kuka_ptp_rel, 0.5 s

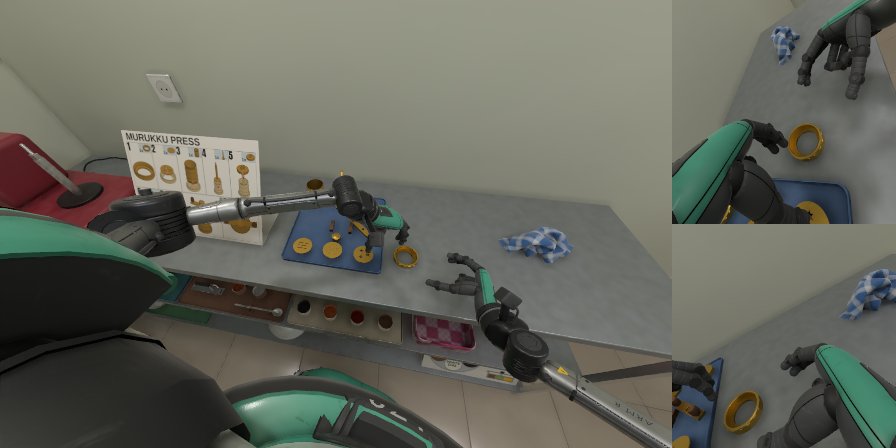R joints 35 59 -78 114 -37 -33 168, 456 -94 54, 36 79 -49, 91 -42 1, 83, tips 15 -2 125, 24 96 125, 6 96 125, -10 40 66, -21 39 60. L joints 53 44 -70 106 53 -51 12, 471 60 68, 1 0 -100, -68 74 -1, 78, tips 14 0 125, 24 -93 125, 6 -93 125, -10 -40 62, -22 -39 56. Torso joints 307. Base. Head 23 46. Camera 102 32 559, 59 27 -76, 39 -92 -2

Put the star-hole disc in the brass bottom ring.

R: GRIP(83.5)
L: PTP_REL {A1 -1.25, A2 8.95, A3 1.69, A4 5.53, A5 5.77, A6 1.90, A7 -5.47}
L: GRIP(78.3)
L: SET_ring({ring_x 0.1, ring_y 0.3, ring_z 1.4})
L: SET_little({little_x -0.6, little_y -0.1, little_z 2.6})
